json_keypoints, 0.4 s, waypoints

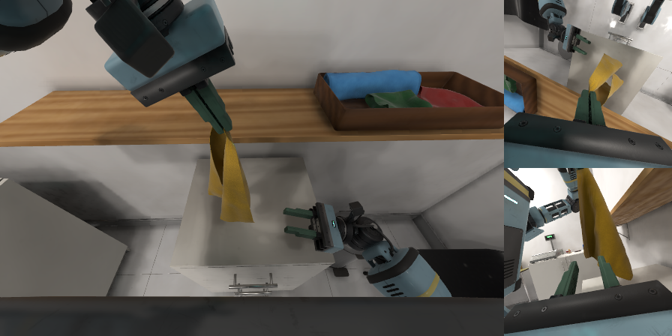R 366 -93 920, 6 96 26, 100 -7 0, 37. L 399 45 1180, 16 -35 -92, -7 93 -36, 2. Base. Head 0 49. Camera 186 0 1323, 66 0 -75, 0 -100 0
{"right": {"points": [358.0, -208.7, 889.1, 337.3, -91.1, 919.9, 393.9, -94.8, 920.0]}, "left": {"points": [380.1, 86.7, 1291.1, 398.7, 54.8, 1176.4, 400.3, 34.6, 1184.3]}, "base": [0.0, 0.0, 0.000], "head": [0.002, 0.851]}

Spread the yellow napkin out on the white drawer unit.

{"right": {"points": [355.3, -171.6, 863.5, 336.0, -57.9, 905.8, 388.6, -61.1, 905.7]}, "left": {"points": [380.2, 86.9, 1291.0, 398.7, 55.5, 1176.1, 400.4, 34.2, 1184.5]}, "base": [-0.1, 0.0, 0.000], "head": [0.002, 0.849]}
